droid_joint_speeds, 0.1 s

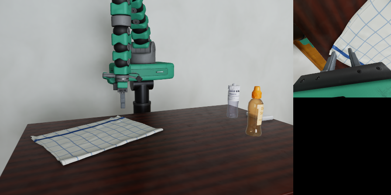R joints 33 14 0 34 3 0 68, 350 -211 83, 0 -1 -100, 97 -24 0, 38. Torso joints 371. Camera 1467 -467 347, -93 32 -20, 33 95 -1

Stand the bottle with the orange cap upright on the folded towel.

[-0.44, -0.12, 0.03, -0.02, -0.05, 0.13, -0.10, 0.63, 0.000]
